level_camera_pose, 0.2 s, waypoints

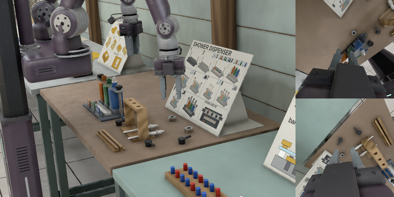R 45 444 1546, -1 100 -1, -98 -1 18, 38. L -88 377 1990, 1 100 0, -59 0 -80, 28. Base. Camera 615, -2 28 96, 100 7 0
R511611636499600499402499518038 L478594747501600500441500420028 B500500500

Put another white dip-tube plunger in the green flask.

R511614641499600499401499512030
